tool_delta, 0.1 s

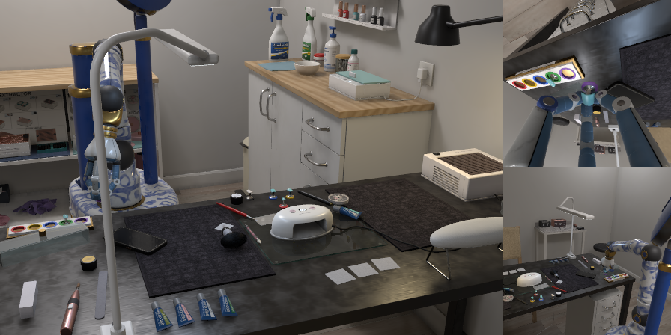R -391 582 1344, -8 89 -44, 87 -15 -47, 2, tips 0 -11 145, 7 4 145, -7 4 145. Base. Camera 1418, 0 35 94, 100 0 0

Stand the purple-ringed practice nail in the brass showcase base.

R473469515506497508498t500501500i498499499m500500499 B500500500
